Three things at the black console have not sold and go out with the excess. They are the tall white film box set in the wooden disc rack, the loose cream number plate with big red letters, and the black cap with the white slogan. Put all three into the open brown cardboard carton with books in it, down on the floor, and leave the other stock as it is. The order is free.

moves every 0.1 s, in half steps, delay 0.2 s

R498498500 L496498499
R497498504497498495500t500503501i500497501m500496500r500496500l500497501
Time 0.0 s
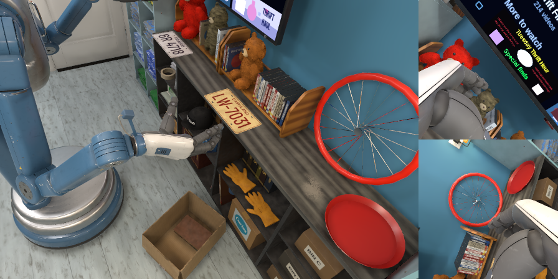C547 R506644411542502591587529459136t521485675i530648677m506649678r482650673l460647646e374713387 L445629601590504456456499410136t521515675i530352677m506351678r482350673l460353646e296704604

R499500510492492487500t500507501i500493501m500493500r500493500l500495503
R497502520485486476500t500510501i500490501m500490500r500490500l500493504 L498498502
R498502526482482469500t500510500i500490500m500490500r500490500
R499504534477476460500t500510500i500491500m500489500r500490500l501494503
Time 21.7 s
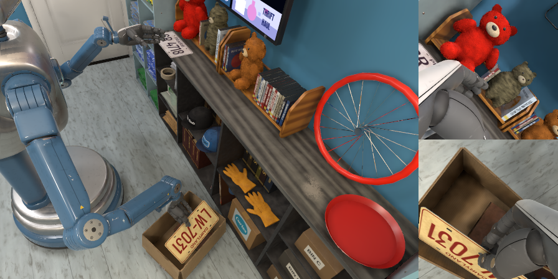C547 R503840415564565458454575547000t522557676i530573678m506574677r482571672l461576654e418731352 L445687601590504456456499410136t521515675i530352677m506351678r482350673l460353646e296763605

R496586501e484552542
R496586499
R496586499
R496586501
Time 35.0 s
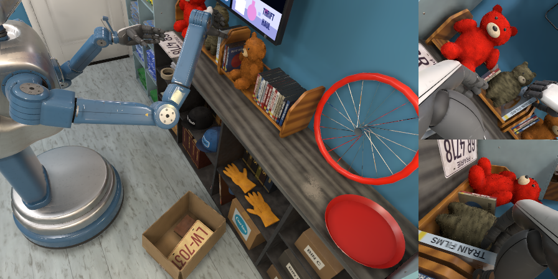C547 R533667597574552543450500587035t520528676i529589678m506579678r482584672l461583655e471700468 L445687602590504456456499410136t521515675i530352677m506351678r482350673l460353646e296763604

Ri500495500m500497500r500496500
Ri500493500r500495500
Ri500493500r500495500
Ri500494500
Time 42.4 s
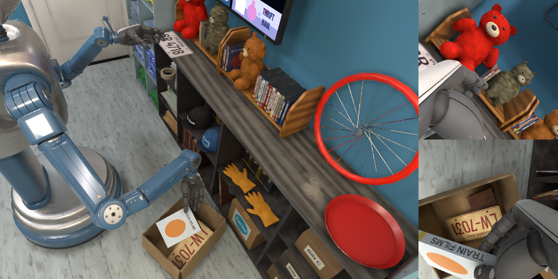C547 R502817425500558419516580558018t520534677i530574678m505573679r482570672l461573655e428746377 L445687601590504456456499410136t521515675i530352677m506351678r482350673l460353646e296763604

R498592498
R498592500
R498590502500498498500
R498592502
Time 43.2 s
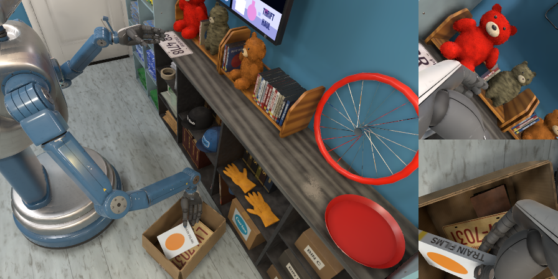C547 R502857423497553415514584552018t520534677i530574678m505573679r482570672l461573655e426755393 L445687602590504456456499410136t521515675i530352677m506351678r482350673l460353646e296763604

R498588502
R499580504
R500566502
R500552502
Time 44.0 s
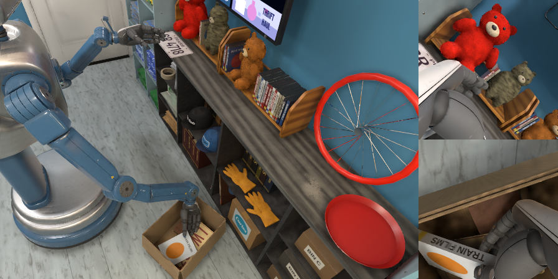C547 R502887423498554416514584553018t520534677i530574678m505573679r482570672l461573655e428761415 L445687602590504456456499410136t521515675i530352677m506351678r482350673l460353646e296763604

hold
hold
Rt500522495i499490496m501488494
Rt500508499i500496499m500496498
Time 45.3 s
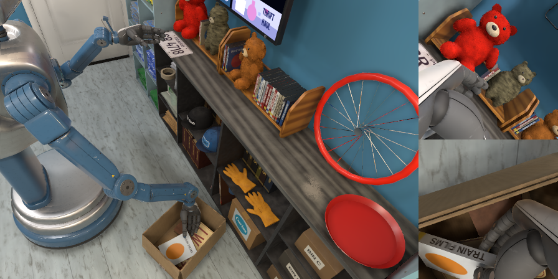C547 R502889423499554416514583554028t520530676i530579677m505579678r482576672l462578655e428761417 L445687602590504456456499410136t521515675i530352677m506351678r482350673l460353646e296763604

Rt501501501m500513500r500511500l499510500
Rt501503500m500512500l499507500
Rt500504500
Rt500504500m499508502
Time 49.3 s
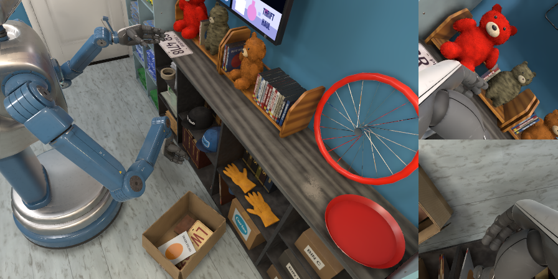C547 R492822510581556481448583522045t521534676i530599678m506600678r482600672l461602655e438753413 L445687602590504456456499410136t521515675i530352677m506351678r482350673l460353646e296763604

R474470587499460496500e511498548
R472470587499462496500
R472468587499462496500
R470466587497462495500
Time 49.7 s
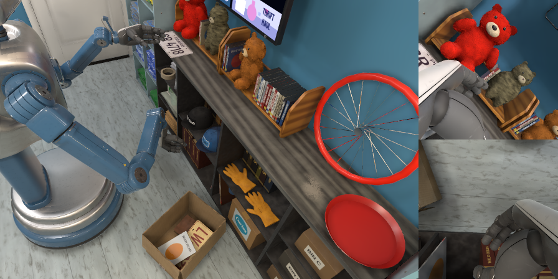C547 R487816529584554503446584506045t521534676i530599678m506600678r482600672l461602655e441752422 L445687602590504456456499410136t521515675i530352677m506351678r482350673l460353646e296763604

R470464585497462494500
R468464584499462494500
R469466578499462494500
R472470569499468494500
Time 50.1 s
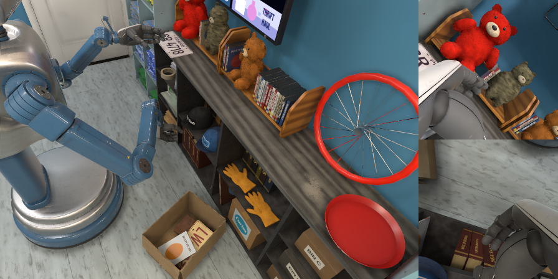C547 R480810548583550525450586490045t521534676i530599678m506600678r482600672l461602655e444750432 L445687602590504456456499410136t521515675i530352677m506351678r482350673l460353646e296763604

R477476551499476494500
R486484530500486498500
hold
hold
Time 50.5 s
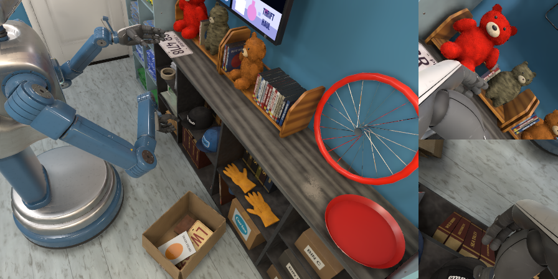C547 R474804563578547542458588478045t521534676i530599678m506600678r482600672l461602655e447747441 L445687602590504456456499410136t521515675i530352677m506351678r482350673l460353646e296763604

hold
hold
R509516505503500494500
R518536513506500489500
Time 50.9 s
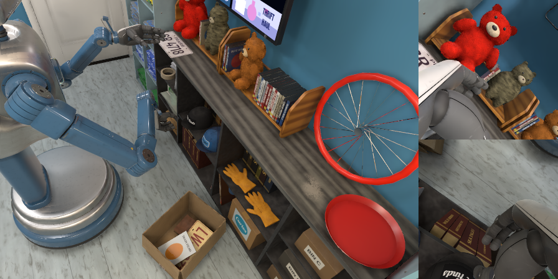C547 R474803565577547544459588477045t521534676i530599678m506600678r482600672l461602655e447747441 L445687602590504456456499410136t521515675i530352677m506351678r482350673l460353646e296763604

R526550516508500485500
R530548518508500485500
R532540519508500489500
R532530519505500493500
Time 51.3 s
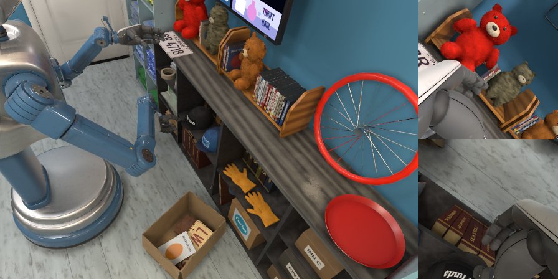C547 R477809567580541545464591480045t521534676i530599678m506600678r482600672l461602655e445749442 L445687602590504456456499410136t521515675i530352677m506351678r482350673l460353646e296763604

R532518517
R530510518
R530506516
R528504514
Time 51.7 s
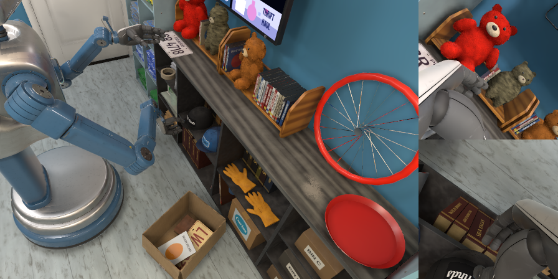C547 R484815571582534545470594483045t521534676i530599678m506600678r482600672l461602655e443750446 L445687602590504456456499410136t521515675i530352677m506351678r482350673l460353646e296763604

R519502507
R506498503
hold
hold
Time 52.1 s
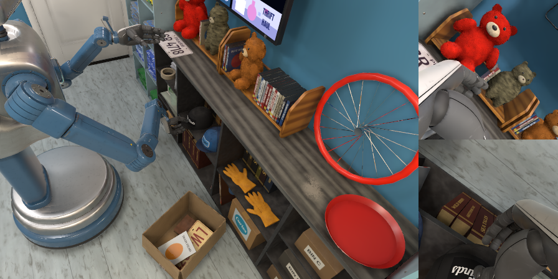C547 R490817574582534545470594483045t521534676i530599678m506600678r482600672l461602655e444748449 L445687602590504456456499410136t521515675i530352677m506351678r482350673l460353646e296763604

Rt500501500i500497500m500497500r500499500l500498500
Rt500504500i500494500m500494500r500496500l500495500
Rt500504500i500494500l500495500
Rt500504500i500494500m500494500r500496500l500495500
Rt500504500i500494500m500494500r500496500l500495500
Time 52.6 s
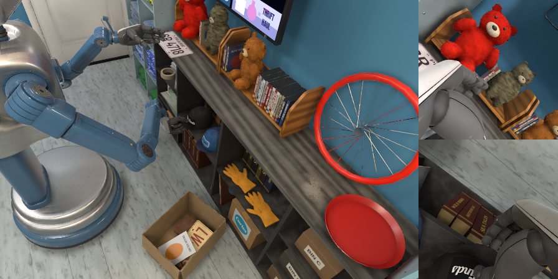C547 R490817575582534546470594483040t521535677i530596678m506597678r482598672l461600655e444748449 L445687602590504456456499410136t521515675i530352677m506351678r482350673l460353646e296763604

Rt500504500i500494500m500494500r500496500l500494500
Rt500504500i500494499m500494499r500496500l500494500
Rt500504500i500494499m500494499r500496500l500494500
Rt500504500i500494500m500495500r500496500l500494500
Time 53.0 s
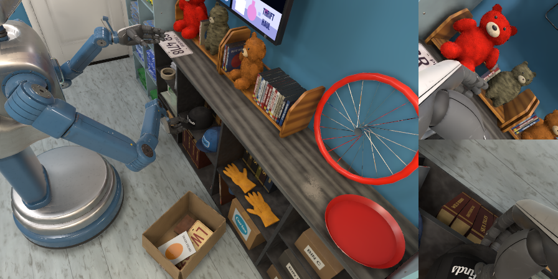C547 R490817575582534546470594483027t522540677i530589678m506589678r482593672l461593655e444748449 L445687602590504456456499410136t521515675i530352677m506351678r482350673l460353646e296763604

Rt500504500m500496500r500496500l500494500
Rt500504500i500495500m500495500r500496500l500494500
Rt499504500i500494500m500495500r500496500l500494500
Rt499505500i500494500m500495500r500496500l500494500
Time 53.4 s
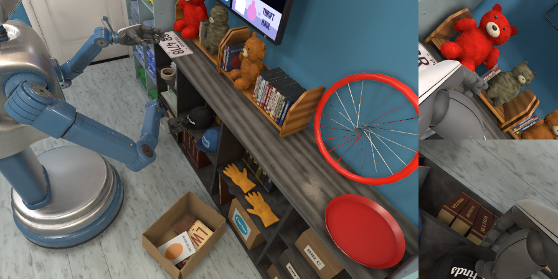C547 R490817575582534546470594483016t522545677i530582678m506582678r482588672l461585655e444748449 L445687602590504456456499410136t521515675i530352677m506351678r482350673l460353646e296763604

Rt500505500i500494500m500495500r500496500l500495500
Rt500505500m500495500r500496500
Rt500505500m500497500r500496500
Rt500505498i500496498m500499499r500494500l500498500
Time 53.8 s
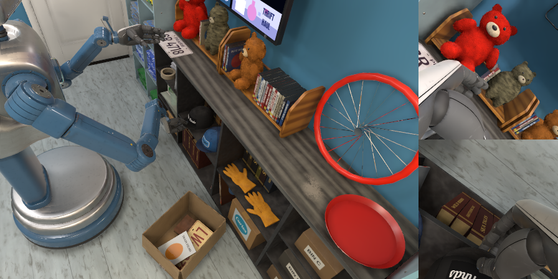C547 R490817575582534546470594483004t521551677i530576679m506576678r482583672l461578655e444748449 L445687602590504456456499410136t521515675i530352677m506351678r482350673l460353646e296763604

Rt502514495i499490496m500497498r500492500l500496500
Rt503523491i498485494m500494496r500492500
Rt503526490i498484494m501493496r501497499
Rt503526490m501493497r501496498
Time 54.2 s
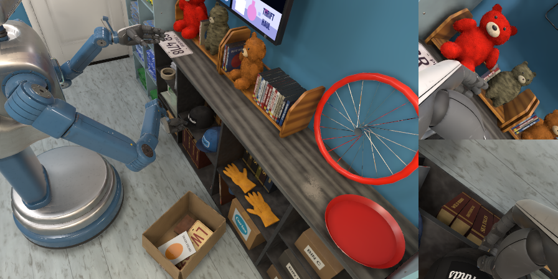C547 R490817575582534546470594483000t521553676i530574678m506575678r482576673l461575655e444748449 L445687602590504456456499410136t521515675i530352677m506351678r482350673l460353646e296763604

hold
Ri499484493r500498499
hold
hold
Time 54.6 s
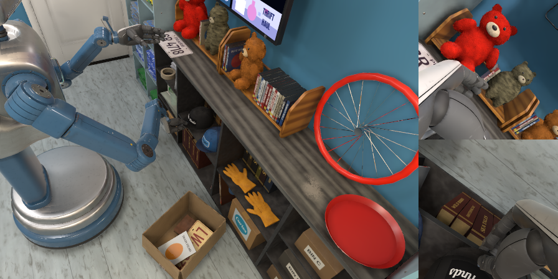C547 R490817575582534546470594483000t521554676i529573678m506573677r482573672l461573655e444748449 L445687602590504456456499410136t521515675i530352677m506351678r482350673l460353646e296763604

R495476495
R487452490
R478434483500498500500e510494475
R468434471500494500500
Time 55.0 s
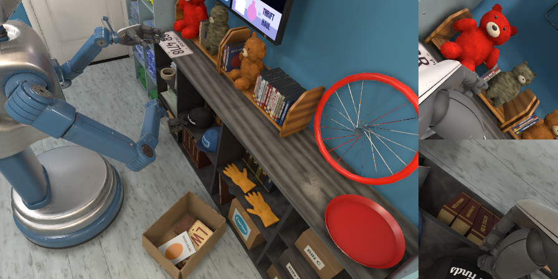C547 R489816574582534546470594483000t521554676i529573678m506573677r482573672l461573655e445748449 L445687602590504456456499410136t521515675i530352677m506351678r482350673l460353646e296763604

R450440453500488502500
R438448437498484502500
R430456425498480502500
R426458423498480502500
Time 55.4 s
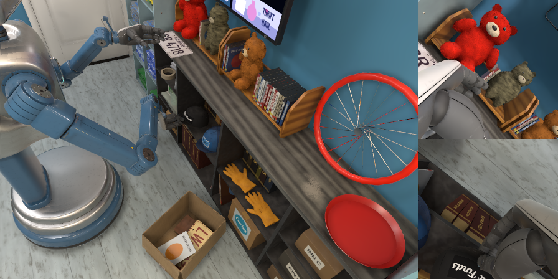C547 R482803569579536550470593481000t521554676i529573678m506573677r482573672l461573655e448746440 L445687602590504456456499410136t521515675i530352677m506351678r482350673l460353646e296763604

R424460421498480502500
R424462423497480504500
R427468419
R427476417500498502500
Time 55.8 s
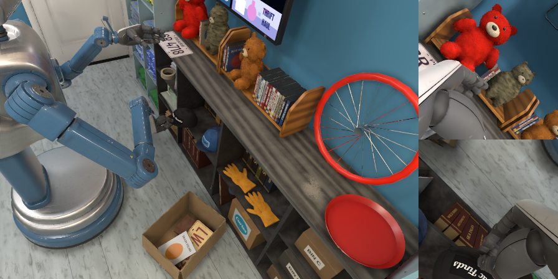C547 R467795554570539560470592475000t521554676i529573678m506573677r482573672l461573655e450743423 L445687602590504456456499410136t521515675i530352677m506351678r482350673l460353646e296763604

R431492418502516500500e465522447
R440506423504530499500
R451514429506540499500
R461516432506542499500
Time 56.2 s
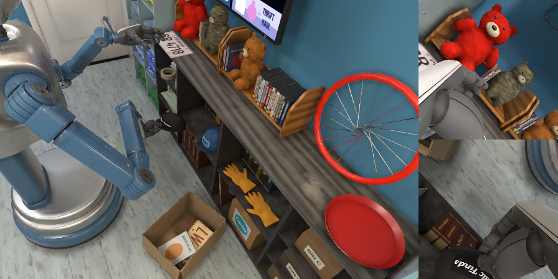C547 R452790538567540562469591474000t521554676i529573678m506573677r482572672l461573655e448743408 L445687602590504456456499410136t521515675i530352677m506351678r482350673l460353646e296763604

R471516435506542499500
R478516440504540499500
R488518444504540499500
R495518447504542501500
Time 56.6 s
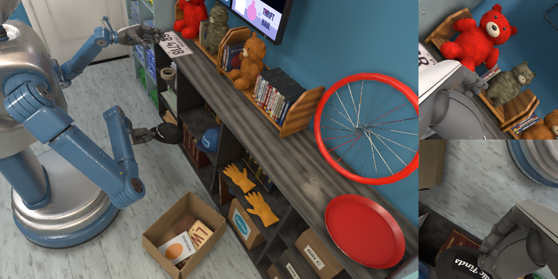C547 R445793523582539543463592487000t521554676i529573678m506573677r482572672l461573655e439750403 L445687602590504456456499410136t521515675i530352677m506351678r482350673l460353646e296763604

R503518448504542501500
R511518449504540499500
R519518450504540499500
R525518455504540501500
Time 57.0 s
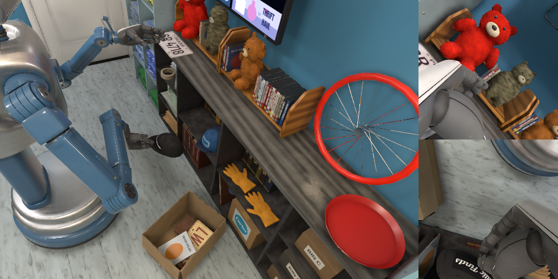C547 R445797511590539520461592501000t521554676i529572678m506573677r482572672l461573655e431755400 L445687602590504456456499410136t521515675i530352677m506351678r482350673l460353646e296763604

R528518456504540501500
R532518456502538500500
R538516457502538498500
R544516460504540499500
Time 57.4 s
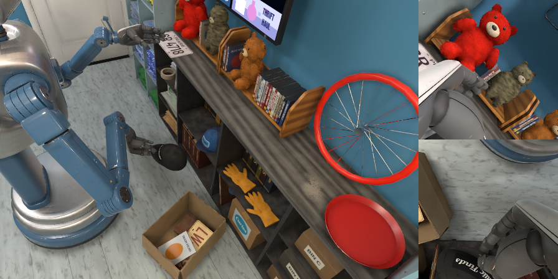C547 R450802500592539495462591515000t521554676i529572678m506573677r482572672l461573655e427757398 L445687602590504456456499410136t521515675i530352677m506351678r482350673l460353646e296763604

R546518458504540501500
R548518458504538501500i499485494m500495498
R551516457504538501500
R551516457504538501500
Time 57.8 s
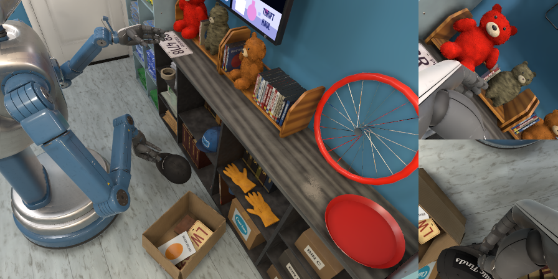C547 R457805491588540473467591525000t521554676i529572678m506573677r482572672l461573655e424758397 L445687602590504456456499410136t521515675i530352677m506351678r482350673l460353646e296763604

R551516455504538501500
R553516455504538499500
R553516453504538499500
R553514453504538499500
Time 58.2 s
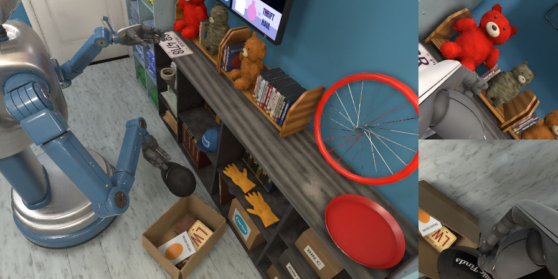C547 R468810480575542449475589537000t521554676i529572678m506573677r482572672l461573655e423758396 L445687602590504456456499410136t521515675i530352677m506351678r482350673l460353646e296763604

R551514451506538501500
R552514449506538501500
R550514444506538501500
R548512444504538499500
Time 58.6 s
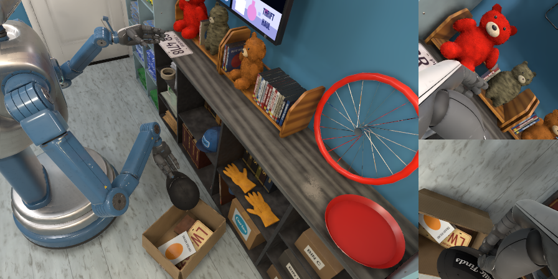C547 R479813470558545432486588546000t521554676i529572678m506573677r482572672l461573655e423758395 L445687602590504456456499410136t521515675i530352677m506351678r482350673l460353646e296763604

R545512442504538499500e497502495
R543512439506536501500e495500495
R539512435506536501500
R538508433506538501500
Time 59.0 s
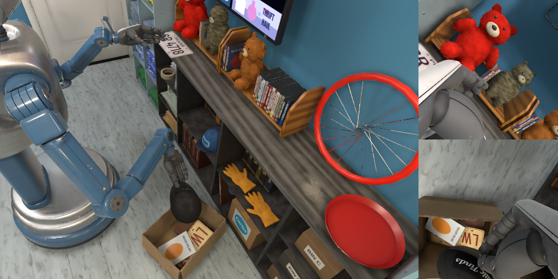C547 R488817458536548420499586551000t521554676i529572678m506573677r482572672l461573655e423758394 L445687602590504456456499410136t521515675i530352677m506351678r482350673l460353646e296763604

R534510432506538501500
R532508430506538501500
R529508425506536501500
R527508425506536499500
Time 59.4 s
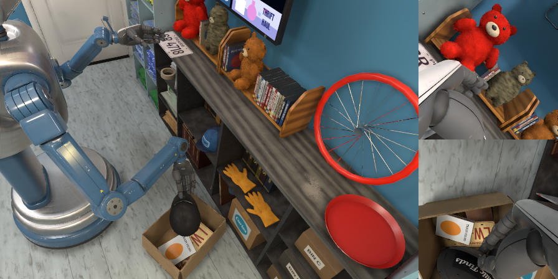C547 R494819445515552416510584553000t521554676i529572678m506573677r482572672l461573655e423757392 L445687602590504456456499410136t521515675i530352677m506351678r482350673l460353646e296763604

R521506434504532499500
R515504450504524501500
R508500471502512500500
hold
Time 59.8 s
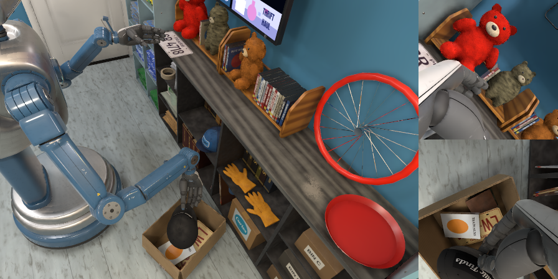C547 R499822429490556418525581553000t521554676i529572678m506573677r482572672l461573655e422756388 L445687601590504456456499410136t521515675i530352677m506351678r482350673l460353646e296763604

R498498500498500498500
hold
hold
R500522500
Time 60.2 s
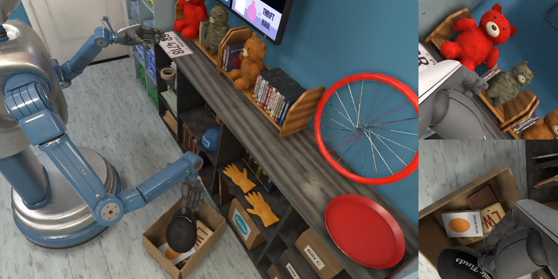C547 R500823426485557419528581552000t521554676i529572678m506573677r482572672l461573655e422755387 L445687602590504456456499410136t521515675i530352677m506351678r482350673l460353646e296763604

R500552500
R498578500
R498588502
R496592501
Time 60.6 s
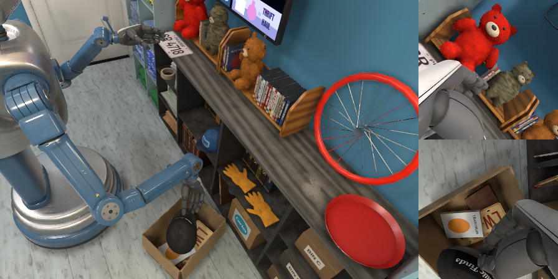C547 R500828425485557419528581552000t521554676i529572678m506573677r482572672l461573655e422756388 L445687601590504456456499410136t521515675i530352677m506351678r482350673l460353646e296763604

R498594502500498498500
R498594502
R498592502
R496594501
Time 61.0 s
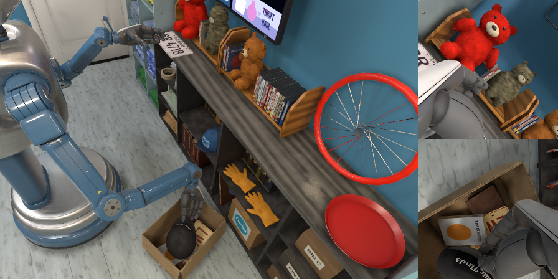C547 R500847425484556419528582551000t521554676i529572678m506573677r482572672l461573655e421759395 L445687602590504456456499410136t521515675i530352677m506351678r482350673l460353646e296763604

R498594502
R500590502
R497582504
R500568502t502525490i499486494m500496498
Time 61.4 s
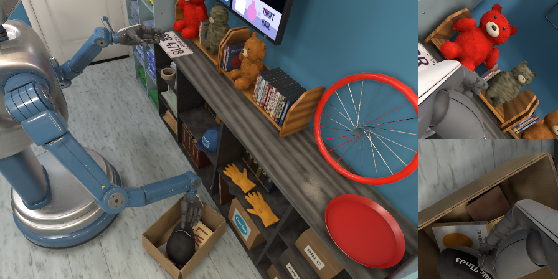C547 R500866425484555418527582550000t521554676i529572678m506573677r482572672l461573655e422762404 L445687602590504456456499410136t521515675i530352677m506351678r482350673l460353646e296763604

R500554502
R500542502
R498536502
R500522502
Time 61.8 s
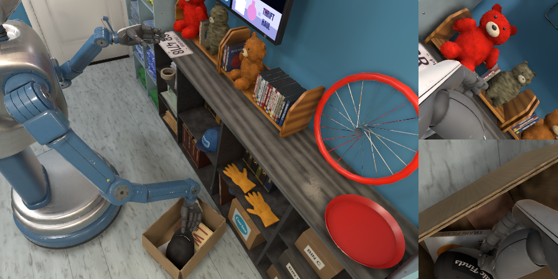C547 R500881425484556418527582550000t521555676i529573678m506573677r482572672l461573655e424763415 L445687602590504456456499410136t521515675i530352677m506351678r482350673l460353646e296763604

hold
hold
hold
Rt501518494i500488496m500496498
